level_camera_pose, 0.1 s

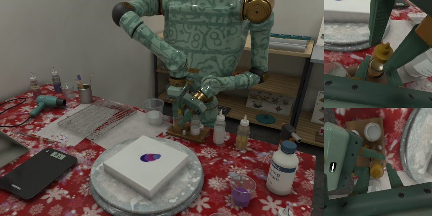R 54 512 929, 0 100 -1, -37 -1 -93, 39. L 55 561 932, -69 58 -42, -52 0 86, 36. Base. Camera 623, -1 47 88, 100 2 0
R514628482500600499463499407039 L514640483431558458448500586036 B500500500

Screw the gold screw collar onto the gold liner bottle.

R514628482500600499510499400039 L514640483430558458448500586001
